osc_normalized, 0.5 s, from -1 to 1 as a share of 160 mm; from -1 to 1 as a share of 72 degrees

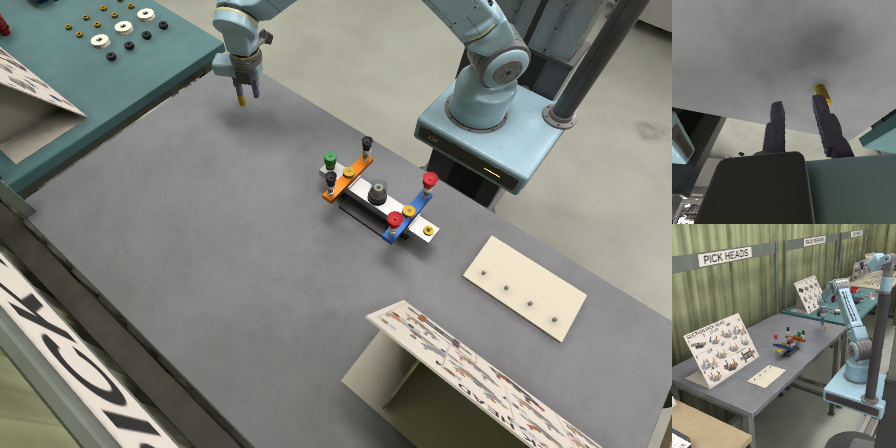R 471 -406 75, -1 0 -100, 50 -87 -1, 29. Base. Camera 951 228 775, -40 -31 -86, -63 78 1

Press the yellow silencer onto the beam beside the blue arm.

[-0.043, -0.264, -0.070, 0.000, 0.000, 0.000, 0.20, 0.000, 0.000, 0.000]
